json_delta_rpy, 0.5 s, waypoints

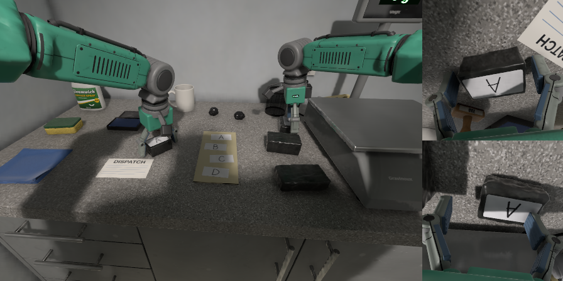R 642 -406 195, -5 -16 -99, 91 -41 2, 95. L 630 34 173, 15 8 -98, -50 87 0, 93. Base. Head -12 33. Camera 131 -20 505, 82 -17 -55, -21 -98 0

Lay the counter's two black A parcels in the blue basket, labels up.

{"right": {"position": {"x": 28.3, "y": 3.3, "z": 18.6}, "rotation": {"roll": -0.2, "pitch": 1.2, "yaw": 0.0}, "grip": 0.93}, "left": {"position": {"x": -0.3, "y": 0.5, "z": 0.4}}, "base": {"forward": 0.2, "left": -0.3, "turn_left": 0.0}}
